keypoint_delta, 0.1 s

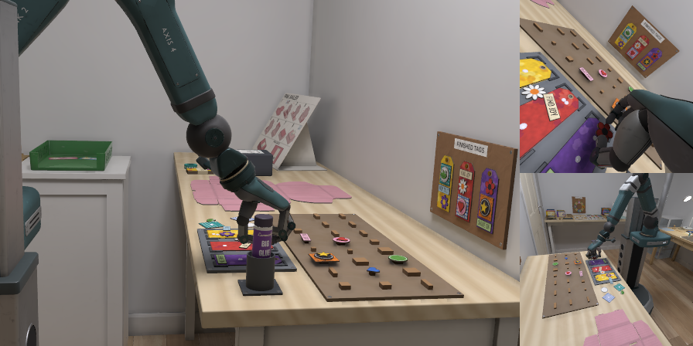R 22 314 1032, -1 100 4, 96 0 28, 14, tips 18 26 107, 17 66 108, 6 44 67. Base. Camera 343, 1 17 99, 100 -4 0

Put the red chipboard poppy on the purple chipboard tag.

R501515498504500502495500499t499501499i500496498m500500500 B500500500
